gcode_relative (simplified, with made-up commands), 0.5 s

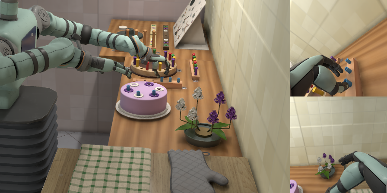R 441 -211 284, 34 69 -64, 93 -34 12, 81, tips 13 -10 103, 18 89 104, 3 90 105. L 590 360 64, 23 13 -97, -84 -48 -26, 24, tips 13 -21 104, 20 -58 105, 6 -58 105. Base. Camera 596 -1657 857, -4 91 -41, 100 6 4

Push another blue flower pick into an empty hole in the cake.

T2 G91 G1 X-0.3 Y1.2 Z-10.6 A0.0 B0.1 C0.3 S24.6
